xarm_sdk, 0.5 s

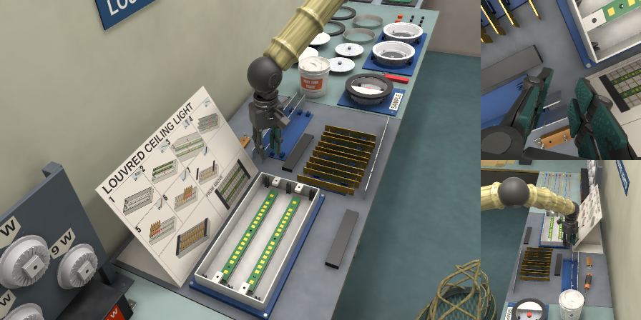R 795 -83 88, 0 1 -100, 76 65 1, 31. Camera 515 742 812, 31 -69 -66, -94 -34 -8
arm.set_servo_cartesian([794.9, -83.3, 87.8, 179.7, -0.4, 130.2])
arm.set_gripper_position(239)

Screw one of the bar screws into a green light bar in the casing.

arm.set_servo_cartesian([874.9, -144.3, 87.3, 179.6, 0.1, 150.9])
arm.set_gripper_position(163)
